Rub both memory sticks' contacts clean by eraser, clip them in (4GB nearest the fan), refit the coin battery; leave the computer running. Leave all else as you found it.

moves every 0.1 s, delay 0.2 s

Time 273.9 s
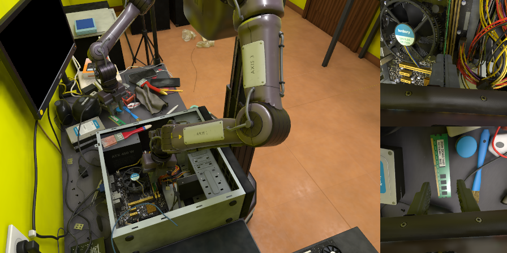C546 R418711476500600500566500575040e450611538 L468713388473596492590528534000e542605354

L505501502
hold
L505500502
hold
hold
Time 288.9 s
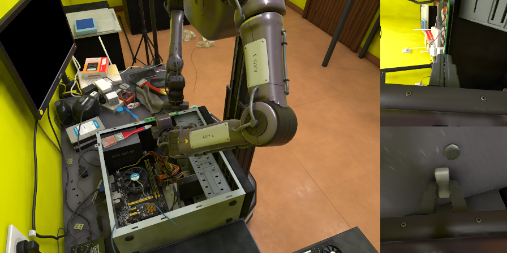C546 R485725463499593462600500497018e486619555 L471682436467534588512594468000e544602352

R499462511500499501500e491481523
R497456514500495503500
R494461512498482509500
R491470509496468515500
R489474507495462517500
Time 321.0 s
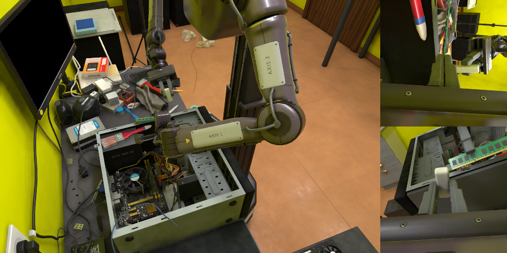C546 R479674461528528408406527479018e464593572 L471677432472544585498411546000e554608360

R487497513518516470500 L501492472477516513500
R489498513518516470500 L500491472477516513500
R490499512518516470500 L500491472477515514500
R493501511518517470500 L500491472477515514500
R495503510518517470500 L500492472477516513500
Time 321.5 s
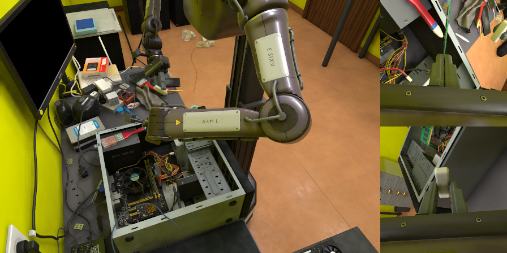C546 R471673468522547414436573524018e465584578 L471672417481573566535443574000e551597350

R496506509517520475500 L499494473477516513500
R497510508517522481500 L498497475477516513500
R501513506516524484500 L498503477477516511500
R505517505517525486500 L498509479477517507500
R508519504517526487500 L498517484477519503500
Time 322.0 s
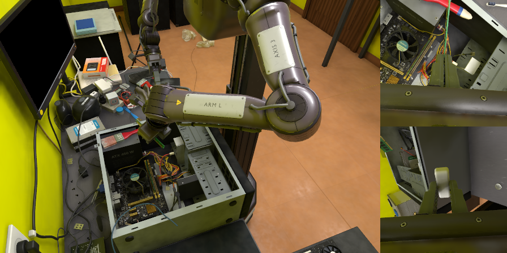C546 R468676473517565426490576564018e465580580 L471670402476591535567489573000e551588345

R509520502517526486500 L497524486477519500500
R510520501516526486500 L497529489476519499500
R511520499515527486500e500522489 L498532491477518500500
R513520497511531484500 L499540495485511502500
R514519495507535483500 L501548498493504503500e499510507
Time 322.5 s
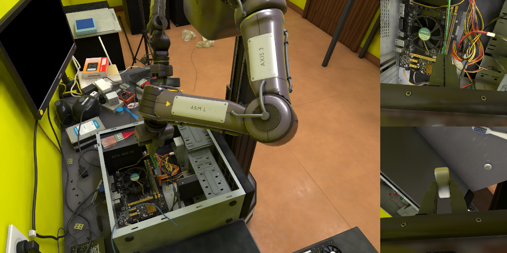C546 R472687474504583444542549576018e468587578 L469682394480598500589518543000e543596348

R516519494506537483500 L503551499496501504500
R516519492506537483500 L503548499497500505500
R514519491505537483500 L503530500
R513520492505536484500 L501510499
R511527491504528488500
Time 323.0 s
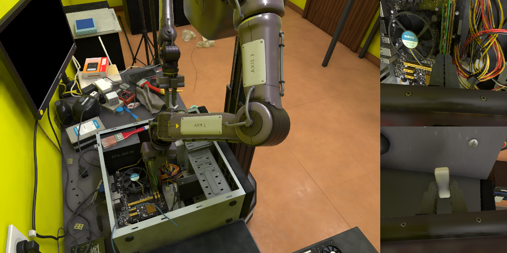C546 R480698471499590457592518534018e473600572 L470707392476596489591527533000e541603353

R509534488503519492500
R506541487501510495500
R502544487
R500535491
R500521496500499500516
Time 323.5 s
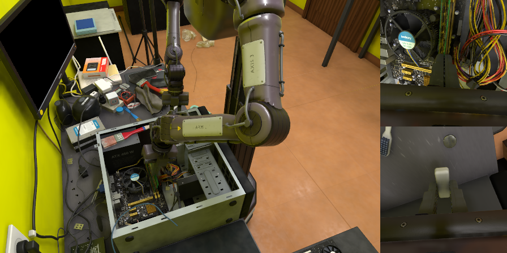C546 R485717465499593463600499496018e481614561 L469708392475596489590527534000e541604353

R501509500
R501502501
hold
hold
hold
